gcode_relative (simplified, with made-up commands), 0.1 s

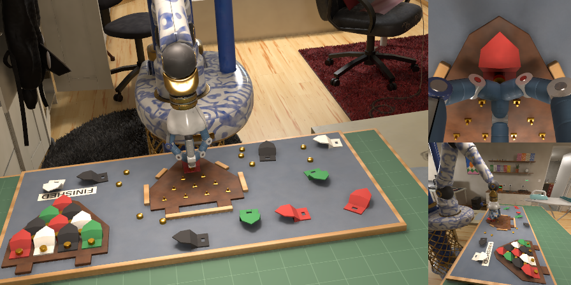R 428 -8 40, 0 1 -100, 50 86 0, 0, tips 0 -5 131, 6 4 131, -6 4 131. Base. Camera 1541 -43 707, -87 7 -49, 12 99 -8

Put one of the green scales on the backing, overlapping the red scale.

G91 G1 X1.9 Y0.5 Z10.3 A0.0 B0.0 C0.0 S19.4
